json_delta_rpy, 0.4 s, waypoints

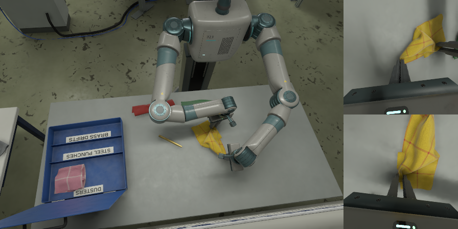R 465 -29 895, -1 -8 -100, 24 -97 7, 14. L 667 -5 927, -26 0 -96, -96 0 26, 2. Base. Camera 939 -376 2045, -45 8 -89, 12 99 4

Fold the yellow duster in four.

{"right": {"position": {"x": -0.1, "y": -0.1, "z": 3.8}, "grip": 0.06}, "left": {"position": {"x": 0.0, "y": -0.1, "z": 0.0}, "rotation": {"roll": 0.0, "pitch": 0.1, "yaw": 0.0}, "grip": 0.00}}
